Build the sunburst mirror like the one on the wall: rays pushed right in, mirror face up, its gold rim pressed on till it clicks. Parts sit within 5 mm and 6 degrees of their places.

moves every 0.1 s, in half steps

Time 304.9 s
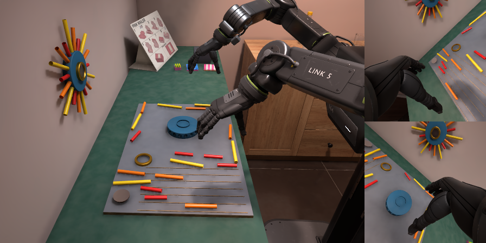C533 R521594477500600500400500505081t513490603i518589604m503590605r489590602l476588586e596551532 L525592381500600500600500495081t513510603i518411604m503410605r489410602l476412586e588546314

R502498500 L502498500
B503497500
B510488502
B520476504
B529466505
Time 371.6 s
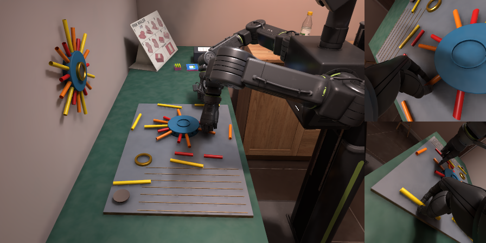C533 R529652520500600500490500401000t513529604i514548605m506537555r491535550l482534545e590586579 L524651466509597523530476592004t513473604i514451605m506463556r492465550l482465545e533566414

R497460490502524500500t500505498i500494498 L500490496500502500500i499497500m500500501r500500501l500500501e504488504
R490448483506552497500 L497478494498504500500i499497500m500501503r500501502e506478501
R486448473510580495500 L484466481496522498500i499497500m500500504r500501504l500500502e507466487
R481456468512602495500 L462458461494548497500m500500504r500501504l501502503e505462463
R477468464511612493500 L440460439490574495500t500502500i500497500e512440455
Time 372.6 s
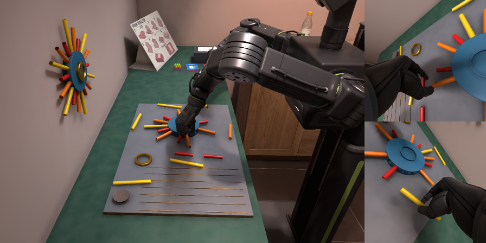C533 R522642510518598503403518482000t513529604i513547605m506537555r491535550l482534545e581583576 L504642445520598496591483538009t513476604i513446605m505464563r492467555l482467549e536553397

R473514466501620490500e389478444 L422496413485610507500e505526379
R475528468499614490500e390462435 L422498411485610509500e512544362
R482538476499594492500e406454436 L422500409487610511500e520560358
R489544485499564494500e431464448 L421500407489610515500e528560367
R495536494502536498500e459478465 L421502407491610517500e537562374
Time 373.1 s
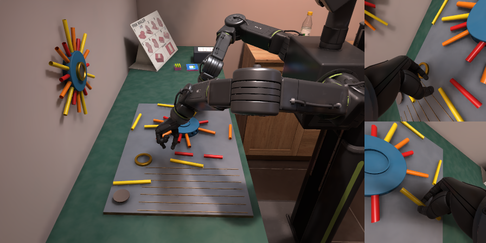C533 R517649504522597489414524545000t513529604i513547605m506537555r491535550l482534545e561577564 L487642427503597477593489464009t513476604i513446605m505464563r492467555l482467550e539561371

R500522498e478488482 L423504406493610517500e541552394
R500510500500506500500 L428506410497606516500
L430508414500598518500
L431506420502592518500e523576448
R502500500 L429510422504590520500e514618459
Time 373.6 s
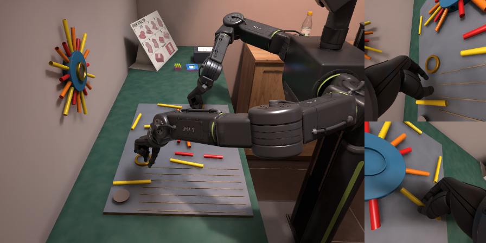C533 R517651504521597488416524549000t513529604i513547605m506537555r491535550l482534545e559576562 L472643410478596482548495413009t513476604i513446605m505464563r492467555l482467550e545572354

L433516420506588518500e505626484
L448524432507574513500e495602507
L468526453507554511500
L484520477505532508500
hold
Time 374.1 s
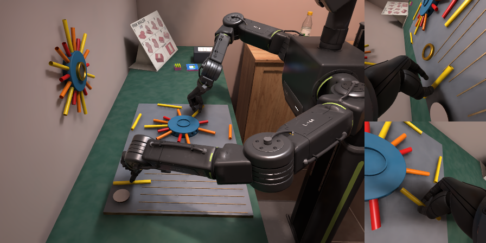C533 R517651504521597488416525548000t513529604i513547605m506537555r491535550l482534545e559576562 L463648400467594497509500400009t513476604i513446605m505464563r492467555l482467550e545590353

L500504498
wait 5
R502498502 L502498502
hold
hold
hold
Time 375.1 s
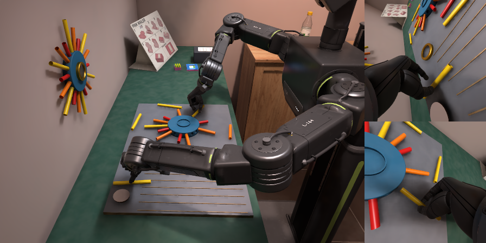C533 R517651504521597488416525548000t513529604i513547605m506537555r491535550l482534545e559576562 L463648400466594498508500400009t513476604i513446605m505464563r492467555l482467550e545591353

R500500496t502505499 L502508502
R499500492e489488491 L502516502498498502500
R497500488e482484481 L502522500
R495498486e482482481 L502522500t500499501i500501501
R495498486e482488481 L502518500t500496501i500503501
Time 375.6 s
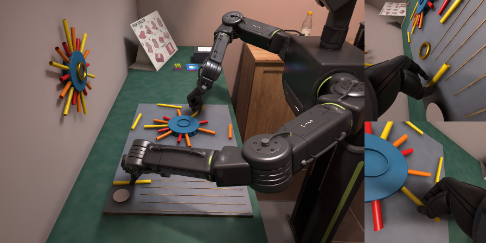C533 R516651503521597488416525548001t514529604i513547605m506537555r491535550l482534545e557574560 L463651400465594497509500400009t513476604i513445605m505464563r492467555l482467550e545592354

R495498486 L502512500500500500500i500504500
L504506502t500494500i500506500
Lt500494500i500506500
Lt500494500i500505500
L502502500t501495498i501504498m500500499
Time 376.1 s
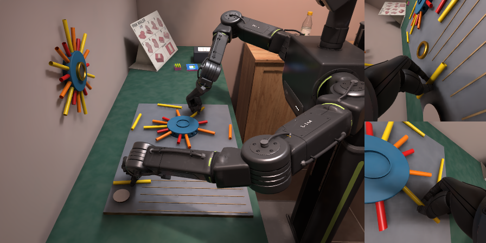C533 R516651501521597488416525548001t514529604i513547605m506537555r491535550l482534545e555573559 L463653400465594497509500400002t512471606i513450606m505464563r492467555l482467550e545593354

Lt501493497i501507497m500500497r500500498l501500498
Rt500506498
Lt501491498i502509498r500500497
R504498504 Li501509498m500500497l500500498
R507498507
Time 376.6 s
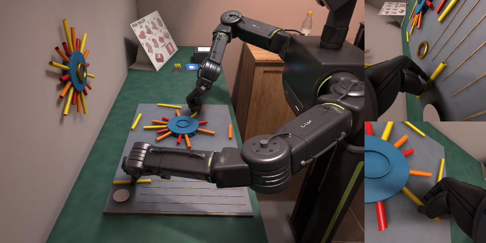C533 R516651501521597488416525548000t514529604i513547605m506537555r491535550l482534545e556573559 L463653400465594497509500400000t513469605i513451606m505463559r492467553l482467547e545593354

R507500509 Lm500500497r500500498l500500498
R507500509
hold
hold
hold
